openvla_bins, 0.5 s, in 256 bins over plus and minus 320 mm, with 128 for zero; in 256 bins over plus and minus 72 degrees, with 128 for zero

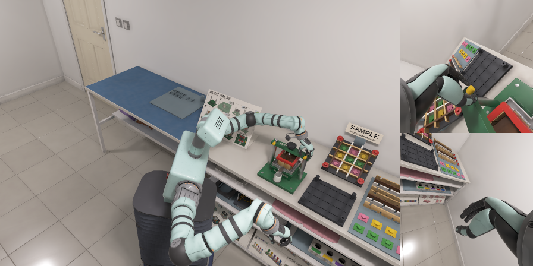R 284 399 1019, -3 80 61, 100 7 -4, 17, tips 13 24 105, 20 54 105, 5 54 105. L 580 129 1541, 1 76 65, -76 -42 50, 15, tips 13 -20 104, 13 -59 105, 5 -36 62. Base. Camera 1240, 3 -79 -61

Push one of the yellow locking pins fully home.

128 128 128 128 128 128 56 128 128 128 128 128 128 128 128 128 110 93 128 128 128 128 49 128 128 128 128 128 128 128 128 128 128 128 128
